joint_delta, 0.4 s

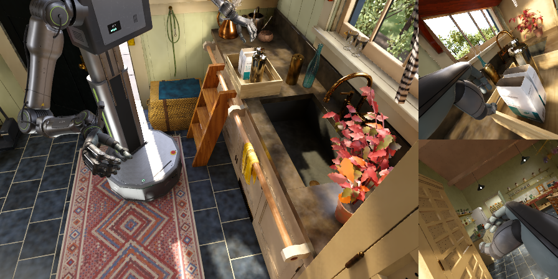R joints 2 36 116 -35 -41 127, 659 -498 1190, 97 17 -17, 23 -87 44, 36, tips 18 29 148, 25 83 149, 5 83 149, -15 84 145, -33 86 130. L joints -37 77 86 20 19 57, 392 763 999, 45 -4 -89, -89 -2 -45, 37, tips 18 -29 148, 25 -83 149, 5 -83 149, -14 -84 145, -33 -86 130. Torso joints 882. Camera 1153 -748 1798, -39 56 -73, 81 58 1

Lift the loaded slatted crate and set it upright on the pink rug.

R500500500500500500499t500501500i500500500m500500500r500500500l500500500 L509480474381538485501t500500500m500500500r500500500l500500500
